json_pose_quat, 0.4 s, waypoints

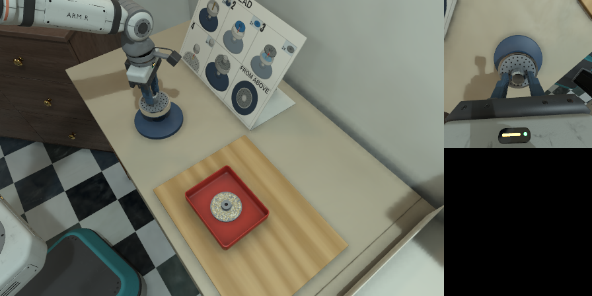R 617 -70 115, 0 0 -100, -90 -44 0, 38. Camera 279 -572 709, 44 33 -83, 61 -79 1
{"arm": {"position": [0.617, -0.070, 0.115], "rotation": [0.002, -0.849, 0.529, 0.000], "gripper": 0.038}}

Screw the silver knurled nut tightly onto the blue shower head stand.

{"arm": {"position": [0.617, -0.069, 0.115], "rotation": [0.002, -0.848, 0.530, 0.000], "gripper": 0.000}}
